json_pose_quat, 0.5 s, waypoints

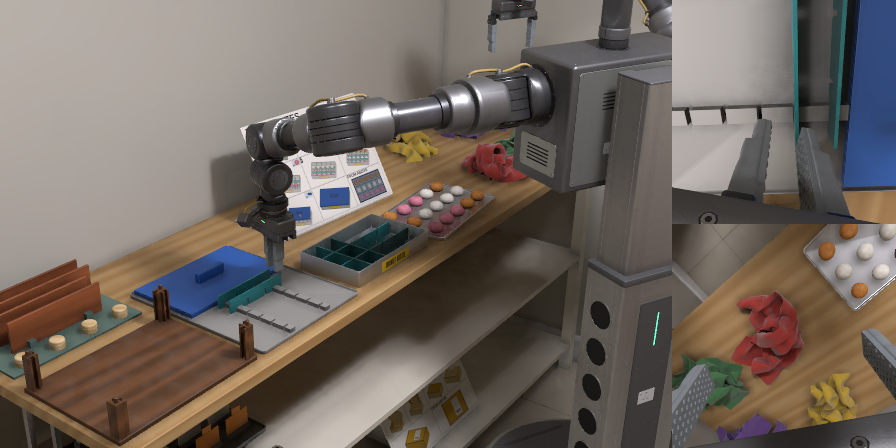R 569 -129 411, 0 0 -100, 0 100 0, 110. L 284 684 75, 0 0 -100, 98 18 0, 20. Camera -1438 1388 991, 82 -41 -41, -45 -89 -1
{"right": {"position": [0.569, -0.129, 0.411], "rotation": [0.000, 0.000, 1.000, 0.000], "gripper": 0.110}, "left": {"position": [0.284, 0.684, 0.075], "rotation": [0.001, 0.640, 0.768, -0.002], "gripper": 0.020}}

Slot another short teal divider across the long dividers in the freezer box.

{"right": {"rotation": [0.000, 0.001, 1.000, 0.000]}, "left": {"position": [0.269, 0.739, 0.061], "rotation": [0.002, 0.532, 0.847, 0.000]}}
